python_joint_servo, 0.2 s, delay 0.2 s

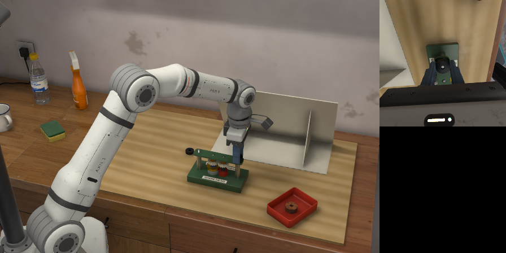R joints -27 35 84 0 62 -122, 599 270 120, 0 0 -100, -52 -85 0, 27. Torso joints 517. Base. Camera 230 -961 1077, 15 82 -55, 98 -19 -2
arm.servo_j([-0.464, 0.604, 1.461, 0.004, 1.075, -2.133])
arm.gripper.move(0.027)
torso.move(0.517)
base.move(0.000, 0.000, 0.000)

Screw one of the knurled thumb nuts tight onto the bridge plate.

arm.servo_j([-0.464, 0.602, 1.461, 0.002, 1.074, -1.536])
arm.gripper.move(0.018)
